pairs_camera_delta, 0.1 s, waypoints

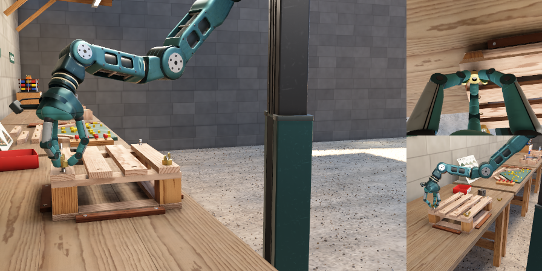R -315 55 958, 0 99 13, 33 -12 94, 18, tips 0 -17 151, 15 9 152, -15 9 152. Base. Camera 306, 0 -99 -13

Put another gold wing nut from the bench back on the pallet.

position x=+0 y=+4 z=+1 rotation rx=-0.3 ry=-0.1 rz=-0.1 grip=-15 thumb thumb_x=+0 thumb_y=+4 thumb_z=-1 index index_x=-7 index_y=-4 index_z=-3 middle middle_x=+7 middle_y=-4 middle_z=-3 | base forward=+0 left=+0 turn_left=+0.0
